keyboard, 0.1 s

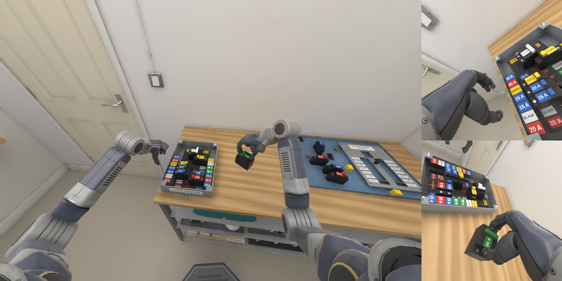R 168 506 442, 1 100 0, -70 1 71, 38, tips 15 20 124, 24 73 126, 7 74 125, -10 43 56, -22 42 51. L -249 534 450, 0 100 0, -5 0 -100, 53, tips 15 -13 125, 24 -80 126, 6 -81 126, -10 -41 66, -21 -39 59. Base. Head -3 43. Camera 672, 0 68 73, 100 0 0

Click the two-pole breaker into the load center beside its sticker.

R> a24 q4 x14 thumb 0 -3 1 index 0 2 1 middle 0 2 1 L> x1
